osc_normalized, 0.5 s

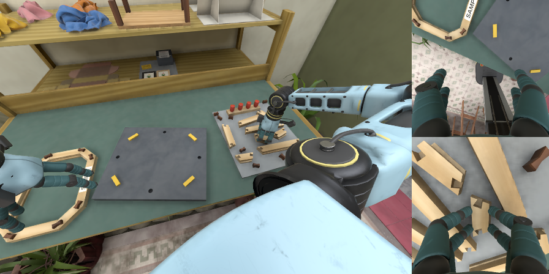R 277 -523 893, 0 0 -100, -57 82 0, 24, tips 19 -20 130, 19 20 131, -19 20 131, -19 -20 131. L 384 145 1107, 0 0 -100, 0 -100 0, 112, tips 19 66 131, 19 -66 131, -19 -66 131, -19 66 131. Base. Head -39 52. Camera 111 -49 1431, 48 -39 -79, -62 -78 0

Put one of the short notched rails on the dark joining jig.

[0.080, 0.111, 0.278, 0.001, 0.001, -0.047, 0.84, 0.000, 0.000, 0.000, 0.000, 0.000, 0.000, 0.000, 0.000, 0.000, 0.000, 0.000, 0.000, 0.000, 0.000, 0.000, 0.000, 0.000, 0.000, -1.00, 0.000, 0.000, 0.000, 0.000, 0.000, 0.000, 0.000, 0.000, 0.000, 0.000, 0.000, 0.000, 0.000, 0.000, 0.000, 0.000, 0.000]
